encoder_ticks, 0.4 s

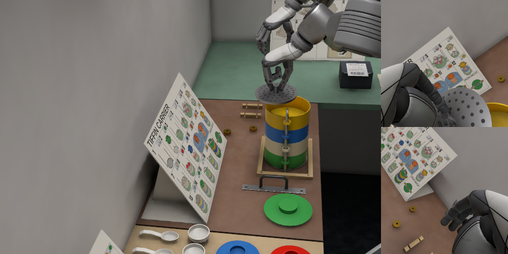R joints 108 87 -111 127 75 -38 45, 607 -287 263, 0 0 -100, 90 43 0, 71, tips 12 8 134, 25 95 135, 7 95 135, -11 95 131. L joints 113 51 -101 128 66 -70 109, 591 36 282, 0 0 -100, -100 -2 0, 0, tips 17 -39 134, 17 -64 136, 7 -48 68, -11 -47 60. Torso joints 700. Base. Camera 539 1319 950, 21 -82 -53, -98 -20 -7
3273,3033,786,3489,2904,1613,2561,71,12,8,134,25,95,135,7,95,135,-11,95,131,3330,2626,904,3501,2798,1247,3283,0,17,-39,134,17,-64,136,7,-48,68,-11,-47,60,700,0,0,2048

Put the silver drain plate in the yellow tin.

3274,3032,787,3489,2904,1612,2562,71,12,7,134,25,95,135,7,95,135,-11,96,131,3326,2523,895,3516,2805,1160,3472,0,18,-54,129,19,-49,131,7,-48,67,-11,-47,60,700,0,0,2048
